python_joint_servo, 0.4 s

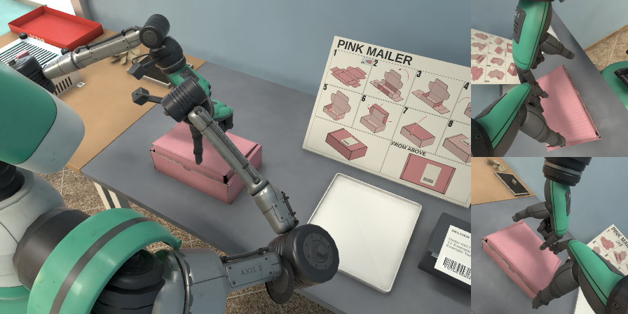R joints 68 34 -47 127 46 -104 52, 458 -56 168, -1 0 -100, 97 25 -1, 96, tips 15 -12 123, 23 106 124, 7 106 125, -10 40 66, -21 39 60. L joints 90 30 -65 95 89 -89 -17, 497 34 161, -5 25 -97, -18 95 26, 62, tips 15 6 124, 15 -99 126, 7 -43 74, -10 -40 66, -21 -39 60. Torso joints 195. Base. Camera -38 -479 783, 57 40 -72, 54 -84 -5
right.servo_j([1.187, 0.586, -0.828, 2.225, 0.804, -1.815, 0.907])
right.gripper.move(0.096)
right.move_thumb(0.015, -0.012, 0.123)
right.move_index(0.023, 0.106, 0.124)
right.move_middle(0.007, 0.106, 0.125)
right.move_ring(-0.010, 0.040, 0.066)
right.move_little(-0.021, 0.039, 0.060)
left.servo_j([1.567, 0.527, -1.142, 1.651, 1.546, -1.545, -0.301])
left.gripper.move(0.062)
left.move_thumb(0.015, 0.006, 0.124)
left.move_index(0.015, -0.099, 0.126)
left.move_middle(0.007, -0.043, 0.074)
left.move_ring(-0.010, -0.040, 0.066)
left.move_little(-0.021, -0.039, 0.060)
torso.move(0.195)
base.move(0.000, 0.000, 0.000)

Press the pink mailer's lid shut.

right.move_index(0.024, 0.106, 0.125)
right.move_ring(-0.010, 0.040, 0.065)
right.move_little(-0.021, 0.039, 0.059)
left.servo_j([1.483, 0.595, -1.166, 1.863, 1.496, -1.492, -0.174])
left.move_thumb(0.014, 0.006, 0.125)
left.move_little(-0.021, -0.039, 0.059)
